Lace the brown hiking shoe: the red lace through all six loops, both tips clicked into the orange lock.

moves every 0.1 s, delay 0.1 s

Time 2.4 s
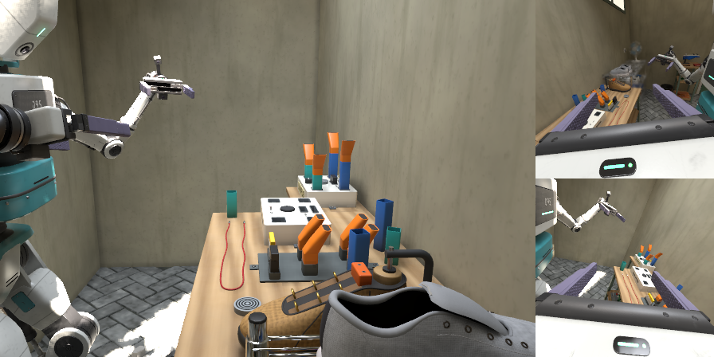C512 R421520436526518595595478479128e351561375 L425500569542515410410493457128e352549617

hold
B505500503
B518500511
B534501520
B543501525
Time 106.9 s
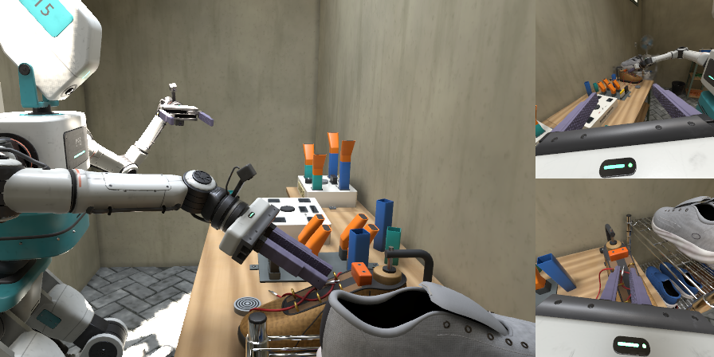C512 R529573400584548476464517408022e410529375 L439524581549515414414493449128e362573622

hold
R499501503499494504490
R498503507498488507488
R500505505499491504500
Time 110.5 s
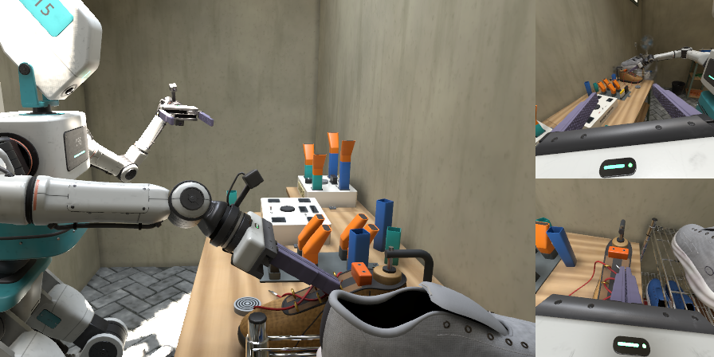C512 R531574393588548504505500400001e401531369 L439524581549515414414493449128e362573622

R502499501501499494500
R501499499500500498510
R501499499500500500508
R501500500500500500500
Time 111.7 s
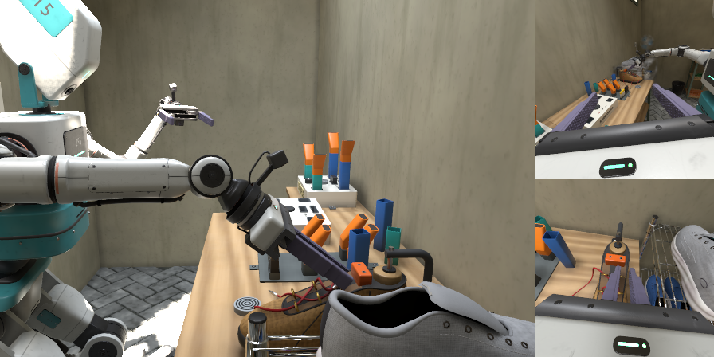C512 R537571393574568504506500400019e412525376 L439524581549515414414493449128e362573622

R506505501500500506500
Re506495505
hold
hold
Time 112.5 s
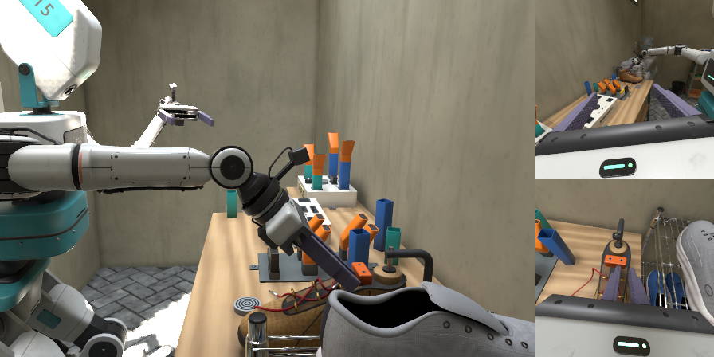C512 R535570394573568505509498400019e414523378 L439524581549515414414493449128e362573622

R484500505497492495500
R487506506498492496500
R493506504499494498500
hold
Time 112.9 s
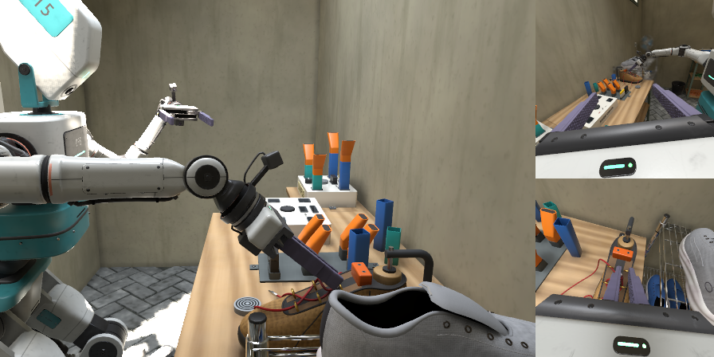C512 R531572395576565511518495402016e406526372 L439524581549515414414493449128e362573622

R500500501
hold
hold
hold
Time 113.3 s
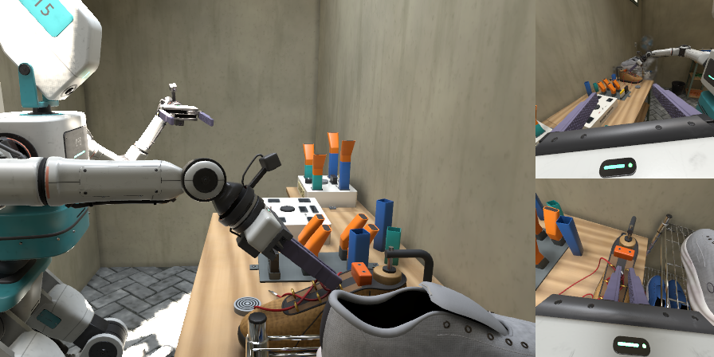C512 R531572396575565511518495402016e406526372 L439524581549515414414493449128e362573622

R500504499501503498496
R501507500502505497500
R501506501
R501503501501501499500
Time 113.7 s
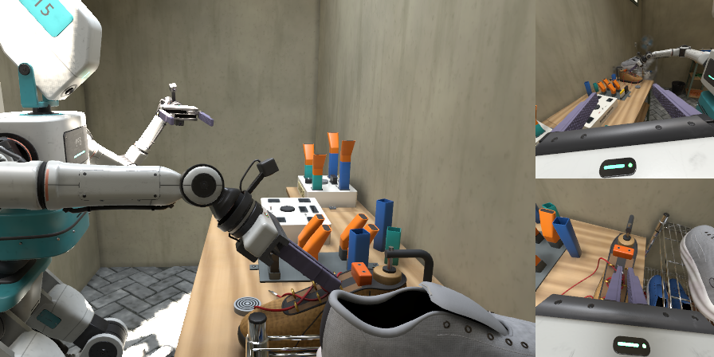C512 R531574396578562508514497401013e406527372 L439524581549515414414493449128e362573622

R500501500
hold
hold
R500501500500500500488
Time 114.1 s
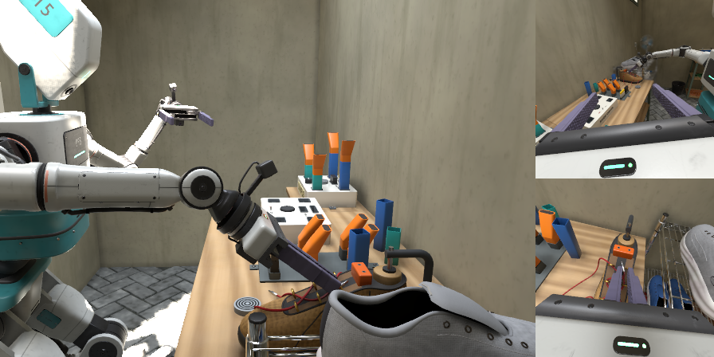C512 R531574396578562509513497401012e406527372 L439524581549515414414493449128e362573622

hold
hold
hold
hold
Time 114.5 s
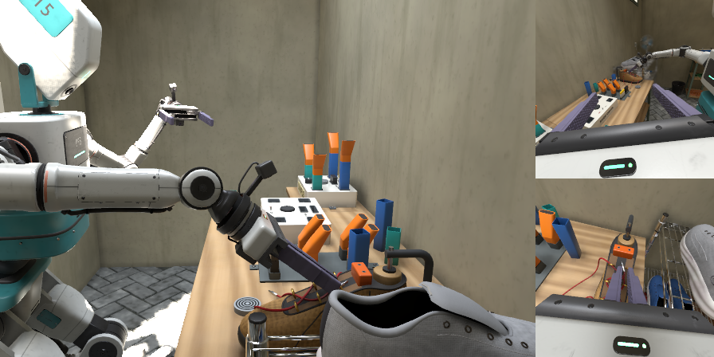C512 R531574396578562509513497401012e405527372 L439524581549515414414493449128e362573622

hold
hold
hold
hold
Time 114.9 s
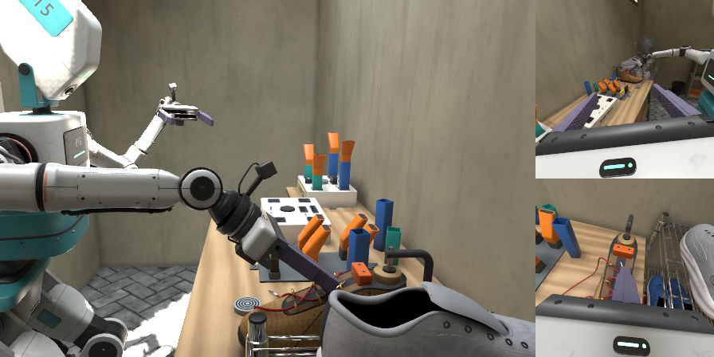C512 R531574395578562509513497401000e405527372 L439524581549515414414493449128e362573622

R498496501499499499500
R493493501500499498500
R484492496502504497500
R479494492504508497500
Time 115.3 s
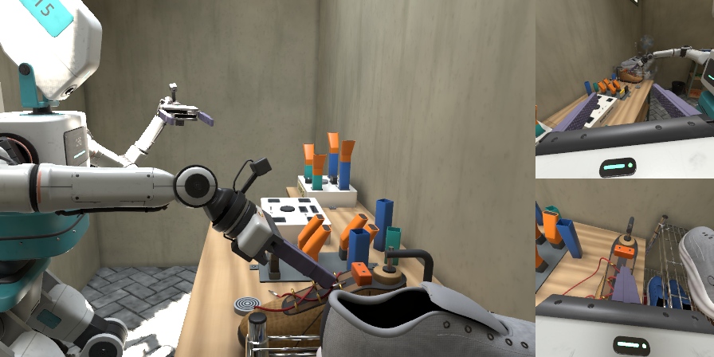C512 R527572395580560508511497401000e401529369 L439524581549515414414493449128e362573622

R486496494503506498500
R495499498501503499500
hold
hold
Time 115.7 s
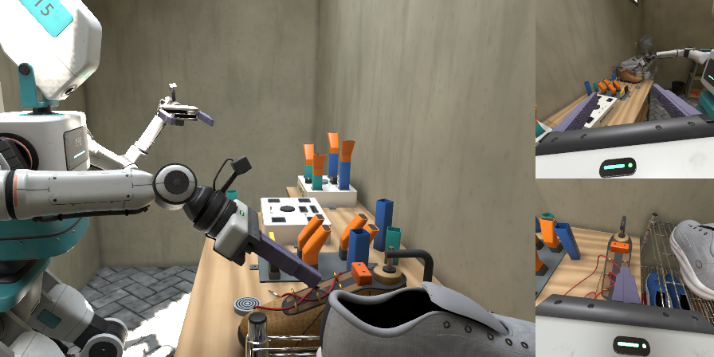C512 R523571393582558504505500400000e397530367 L439524581549515414414493449128e362573622

hold
hold
R501499499500498493500
R502497499500497487500
